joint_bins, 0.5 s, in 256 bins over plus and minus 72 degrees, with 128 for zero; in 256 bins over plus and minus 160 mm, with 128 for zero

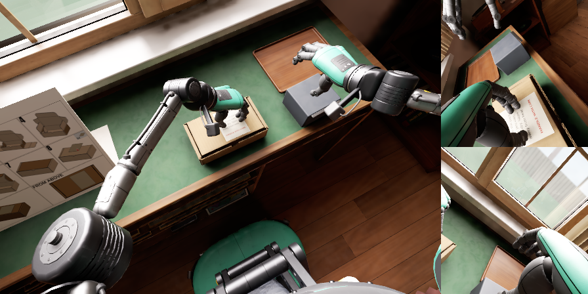R joints -30 75 9 125 13 -33 63, 466 -334 960, 40 1 -92, 92 4 40, 76, tips 15 2 124, 21 92 125, 4 92 125, -13 93 122, -28 94 108. L joints 65 2 -79 53 91 -55 -49, 490 -132 859, -4 0 -100, -2 100 0, 36, tips 15 -21 125, 23 -73 126, 6 -72 125, -10 -40 66, -21 -39 60. Torso joints 327. Base. Camera 205 15 1476, 34 -12 -93, -45 -89 -5

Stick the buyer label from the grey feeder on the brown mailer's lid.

126 127 130 129 128 127 127 201 128 128 128 128 128 128 128 128 128 128 128 128 128 128 128 130 146 123 160 124 130 145 96 128 128 128 129 129 127 128 128 128 128 128 128 128 128 128 128 128 128 128
